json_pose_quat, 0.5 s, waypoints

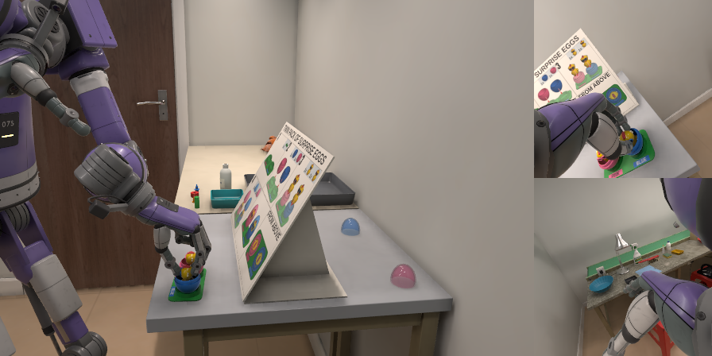R 427 -242 329, 74 -9 -67, -13 -99 0, 96, tips 15 -12 123, 21 106 124, 4 106 125, -13 107 122. L 462 -4 53, 8 10 -99, -86 -49 -12, 16, tips 15 -31 124, 24 -61 125, 6 -61 125, -10 -43 56. Base. Camera 837 -568 408, -35 90 -27, 93 37 1
{"right": {"position": [0.427, -0.242, 0.329], "rotation": [0.025, 0.912, -0.061, 0.405], "gripper": 0.096, "thumb": [0.015, -0.012, 0.123], "index": [0.021, 0.106, 0.124], "middle": [0.004, 0.106, 0.125], "ring": [-0.013, 0.107, 0.122]}, "left": {"position": [0.462, -0.004, 0.053], "rotation": [0.063, -0.864, 0.499, -0.010], "gripper": 0.016, "thumb": [0.015, -0.031, 0.124], "index": [0.024, -0.061, 0.125], "middle": [0.006, -0.061, 0.125], "ring": [-0.010, -0.043, 0.056]}, "base": [0.000, 0.000, 0.000]}

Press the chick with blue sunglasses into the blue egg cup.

{"left": {"position": [0.462, -0.004, 0.052], "gripper": 0.020, "thumb": [0.015, -0.028, 0.124], "index": [0.024, -0.063, 0.125], "middle": [0.006, -0.064, 0.125], "ring": [-0.010, -0.043, 0.057]}}
